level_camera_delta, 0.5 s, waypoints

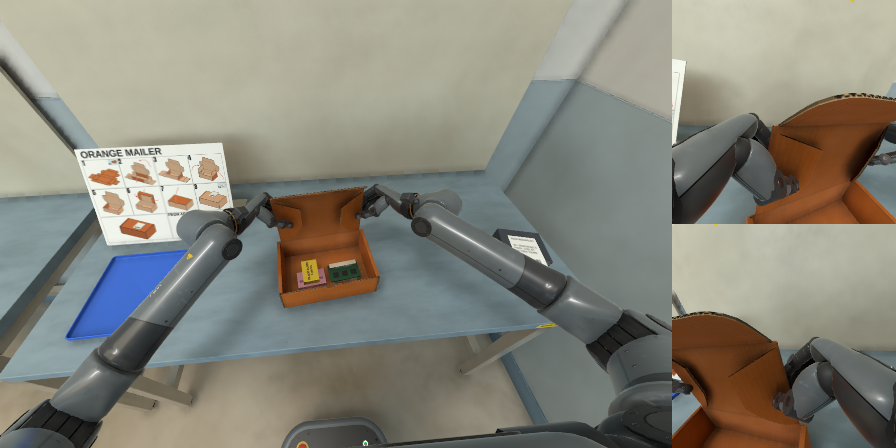R 62 478 493, -77 64 -3, -13 -11 99, 7, tips 16 32 123, 24 56 124, 6 55 124, -13 57 120. L -129 474 466, 75 64 17, 12 12 -99, 7, tips 17 -22 123, 23 -46 123, 6 -45 123, -13 -48 121. Base. Camera 1494, 0 73 68, 100 0 0

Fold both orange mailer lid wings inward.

R526494498500500500545t501474500i502526500m500523499r499521501 L476495489501501500547t500516500i503462498m500464502r498472501 B501500500
